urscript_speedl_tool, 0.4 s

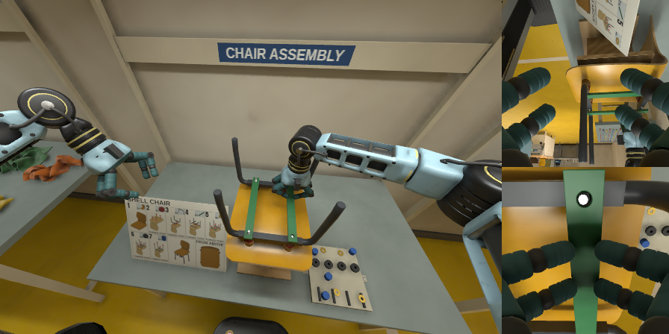R 133 466 343, -1 100 1, 99 1 -13, 13, tips 19 -15 107, 19 14 108, -19 15 107, -19 -15 107. L -276 337 274, 44 89 -11, 24 0 97, 54, tips 19 35 117, 19 -35 118, -19 -35 118, -19 35 118. Base. Camera 1504, 0 70 72, 100 0 0

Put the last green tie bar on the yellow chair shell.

speedl(in_tool([-0.002, -0.001, 0.025, 0.00, 0.00, 0.00]), a=5) # right
rq_move(255) # right
set_thumb([0.000, 0.000, 0.000]) # right
set_index([0.000, 0.000, 0.000]) # right
set_middle([0.000, 0.000, 0.000]) # right
set_ring([0.000, 0.000, 0.000]) # right
speedl(in_tool([0.000, 0.000, 0.000, 0.00, 0.00, 0.00]), a=5) # left
rq_move(132) # left
set_thumb([0.000, 0.000, 0.000]) # left
set_index([0.000, 0.000, 0.000]) # left
set_middle([0.000, 0.000, 0.000]) # left
set_ring([0.000, 0.000, 0.000]) # left
set_base([0.000, 0.000, 0.000])
